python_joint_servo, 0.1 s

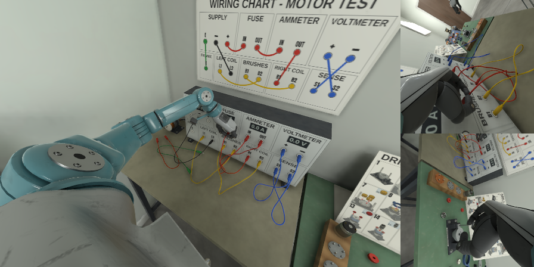R joints -8 30 25 129 52 -83 -51, 376 -371 163, 30 -26 -92, 66 75 0, 11, tips 18 28 106, 17 66 108, 6 43 74. L joints 46 50 -32 79 87 -69 -78, 549 345 180, 35 8 -93, -20 98 0, 0, tips 18 -37 106, 19 -51 108, 7 -44 64. Torso joints 407. Base. Head 46 40. Camera 97 61 633, 53 55 -65, 72 -70 0
right.servo_j([-0.142, 0.516, 0.436, 2.259, 0.913, -1.446, -0.899])
right.gripper.move(0.011)
right.move_thumb(0.018, 0.028, 0.106)
right.move_index(0.017, 0.066, 0.108)
right.move_middle(0.006, 0.043, 0.074)
left.servo_j([0.804, 0.879, -0.560, 1.378, 1.517, -1.210, -1.355])
left.gripper.move(0.000)
left.move_thumb(0.018, -0.037, 0.106)
left.move_index(0.019, -0.051, 0.108)
left.move_middle(0.007, -0.044, 0.064)
torso.move(0.407)
base.move(0.000, 0.000, 0.000)
head.move(0.798, 0.701)

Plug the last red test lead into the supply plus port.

right.servo_j([-0.139, 0.517, 0.432, 2.255, 0.911, -1.446, -0.898])
right.move_thumb(0.018, 0.028, 0.107)
right.move_index(0.017, 0.066, 0.107)
right.move_middle(0.006, 0.043, 0.073)
left.servo_j([0.832, 0.859, -0.566, 1.334, 1.519, -1.228, -1.383])
left.gripper.move(0.001)
left.move_thumb(0.020, -0.053, 0.096)
left.move_index(0.023, -0.035, 0.096)
left.move_middle(0.007, -0.045, 0.063)
